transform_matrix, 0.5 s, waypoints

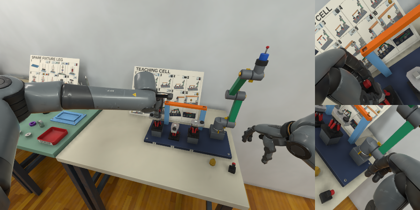R 573 -218 134, 0 1 -100, 92 38 1, 78, tips 17 0 123, 28 94 125, 6 94 124, -13 40 66. L 660 181 150, 0 -2 -100, -100 -6 0, 17, tips 18 -28 123, 25 -62 125, 6 -62 124, -14 -43 56. Base. Head 17 33. Camera 135 25 553, 80 24 -55, 29 -96 0
right matrix: -0.382 0.924 0.003 0.573 0.924 0.382 0.005 -0.218 0.004 0.005 -1.000 0.134; gripper: 0.078; thumb: 0.017 0.000 0.123; index: 0.028 0.094 0.125; middle: 0.006 0.094 0.124; ring: -0.013 0.040 0.066
left matrix: 0.059 -0.998 0.001 0.660 -0.998 -0.059 -0.020 0.181 0.020 0.001 -1.000 0.150; gripper: 0.017; thumb: 0.018 -0.028 0.123; index: 0.025 -0.062 0.125; middle: 0.006 -0.062 0.124; ring: -0.014 -0.043 0.056
base: 0.000 0.000 0.000
head: 0.290 0.580

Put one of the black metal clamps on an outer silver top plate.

right matrix: -0.370 0.929 0.006 0.573 0.929 0.370 0.002 -0.217 0.000 0.006 -1.000 0.134; index: 0.028 0.093 0.125
left matrix: 0.050 -0.999 -0.002 0.660 -0.999 -0.050 -0.011 0.181 0.011 0.003 -1.000 0.146; gripper: 0.003; thumb: 0.019 -0.048 0.116; index: 0.024 -0.051 0.121; middle: 0.006 -0.053 0.120; ring: -0.013 -0.043 0.056
base: 0.000 0.000 -0.001
head: 0.287 0.582
